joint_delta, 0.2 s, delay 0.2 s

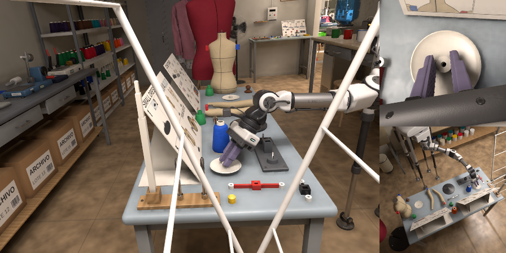R joints -41 74 73 57 122 58 -15, 1023 154 31, 62 0 -79, 0 -100 0, 21. Torso joints 603. Base. Camera 1300 855 467, -22 -90 -38, -96 27 -8

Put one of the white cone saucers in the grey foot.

R479526510580576581310479
